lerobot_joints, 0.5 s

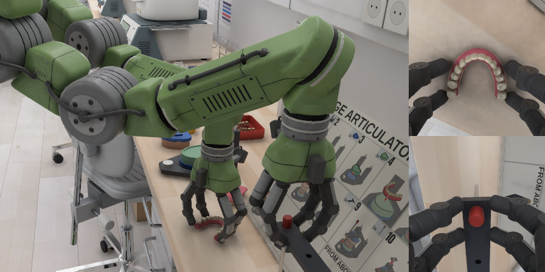R joints 34 -6 59 64 110 159 77, 437 -435 1010, 0 0 -100, 100 -1 0, 21, tips 18 -19 145, 18 19 145, -18 19 145, -18 -19 145. L joints -51 17 41 29 147 104 -40, 401 -204 868, -1 0 -100, 52 -85 0, 53, tips 18 34 147, 18 -35 146, -18 -38 147, -18 39 147. Torso joints 812. Base. Camera 150 -924 1396, 27 87 -41, 96 -28 4
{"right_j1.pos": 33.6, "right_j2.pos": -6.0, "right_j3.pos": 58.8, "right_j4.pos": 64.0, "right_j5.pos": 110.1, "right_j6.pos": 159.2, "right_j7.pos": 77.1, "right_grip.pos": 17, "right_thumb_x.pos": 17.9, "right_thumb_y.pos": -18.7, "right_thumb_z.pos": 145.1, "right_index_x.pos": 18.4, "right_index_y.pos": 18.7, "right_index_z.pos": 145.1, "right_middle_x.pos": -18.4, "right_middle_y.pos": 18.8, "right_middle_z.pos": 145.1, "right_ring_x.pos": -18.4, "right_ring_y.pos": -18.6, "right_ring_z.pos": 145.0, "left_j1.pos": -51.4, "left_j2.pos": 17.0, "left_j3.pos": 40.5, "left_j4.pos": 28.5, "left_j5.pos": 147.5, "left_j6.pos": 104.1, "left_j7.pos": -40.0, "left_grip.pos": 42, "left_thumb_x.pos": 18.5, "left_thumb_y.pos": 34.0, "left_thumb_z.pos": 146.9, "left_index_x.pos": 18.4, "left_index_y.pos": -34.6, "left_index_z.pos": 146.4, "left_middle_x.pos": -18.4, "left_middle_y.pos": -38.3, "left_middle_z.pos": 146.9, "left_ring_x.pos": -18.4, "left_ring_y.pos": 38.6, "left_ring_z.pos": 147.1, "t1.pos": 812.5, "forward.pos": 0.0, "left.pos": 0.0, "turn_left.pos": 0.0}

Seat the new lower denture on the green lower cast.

{"right_j1.pos": 33.5, "right_j2.pos": -6.2, "right_j3.pos": 59.0, "right_j4.pos": 64.1, "right_j5.pos": 109.9, "right_j6.pos": 159.2, "right_j7.pos": 77.1, "right_grip.pos": 5, "right_thumb_x.pos": 18.2, "right_thumb_y.pos": 3.4, "right_thumb_z.pos": 134.8, "right_index_x.pos": 20.4, "right_index_y.pos": -14.3, "right_index_z.pos": 128.2, "right_middle_x.pos": -16.4, "right_middle_y.pos": -16.3, "right_middle_z.pos": 125.1, "right_ring_x.pos": -16.4, "right_ring_y.pos": 16.3, "right_ring_z.pos": 125.1, "left_j1.pos": -51.4, "left_j2.pos": 17.0, "left_j3.pos": 40.6, "left_j4.pos": 28.5, "left_j5.pos": 147.4, "left_j6.pos": 104.1, "left_j7.pos": -40.0, "left_grip.pos": 24, "left_thumb_x.pos": 18.5, "left_thumb_y.pos": 28.1, "left_thumb_z.pos": 145.0, "left_index_x.pos": 18.4, "left_index_y.pos": -24.0, "left_index_z.pos": 144.5, "left_middle_x.pos": -18.4, "left_middle_y.pos": -23.3, "left_middle_z.pos": 144.2, "left_ring_x.pos": -18.4, "left_ring_y.pos": 24.5, "left_ring_z.pos": 144.8, "t1.pos": 812.5, "forward.pos": 0.1, "left.pos": 0.0, "turn_left.pos": 0.0}
